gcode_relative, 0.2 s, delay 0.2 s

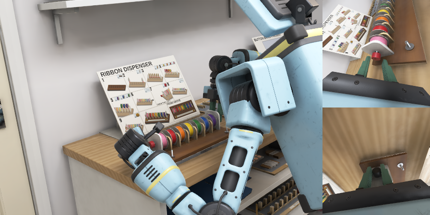R 476 104 58, -6 20 -98, -97 -25 1, 25. L 385 442 55, 73 -55 -41, -56 -14 -81, 34. Base. Camera -693 900 523, 86 -42 -28, -46 -89 -8

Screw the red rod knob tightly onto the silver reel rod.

T1 G91 G1 X-0.4 Y-0.4 Z-1.0 A1.1 B-3.6 C0.0 S13.9
T2 G91 G1 X1.1 Y-1.9 Z1.0 A-5.5 B20.8 C-1.1 S34.1
